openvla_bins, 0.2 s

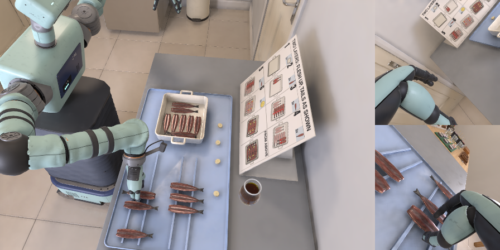R -147 208 834, 1 59 81, -14 80 -58, 17, tips 12 18 105, 13 60 105, 6 36 62. L -85 -467 1084, 0 59 81, -98 -16 12, 81, tips 13 10 103, 18 -89 104, 3 -90 105. Base. Camera 827, 0 -59 -81

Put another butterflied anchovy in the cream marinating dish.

128 132 134 128 128 128 55 128 128 128 128 128 128 128 128 128 128 128 128 128 128 128 255 128 128 128 128 128 128 128 128 128 128 128 128
